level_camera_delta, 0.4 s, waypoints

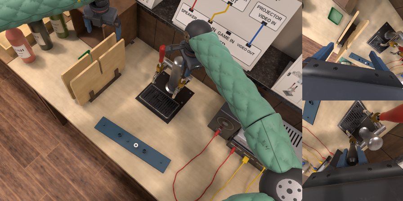R 186 784 538, 0 100 0, -30 0 95, 26. L -141 732 668, 0 100 0, 96 0 -27, 110. Base. Camera 1073, 6 89 45, 100 -6 0

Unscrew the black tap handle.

R499500499500392500474 L500500501500500500500 B500499500
